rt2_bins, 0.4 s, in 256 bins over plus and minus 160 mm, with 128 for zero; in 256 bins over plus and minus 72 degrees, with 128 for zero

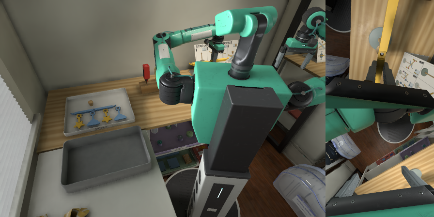R 260 -299 468, 0 0 -100, 0 100 0, 110. L 608 -12 300, 1 0 -100, 92 40 1, 17. Base. Camera -594 240 890, 75 5 -66, 9 -100 2

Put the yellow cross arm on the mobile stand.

0 128 128 128 128 128 128 0 128 128 119 128 128 128 254 128 128 128
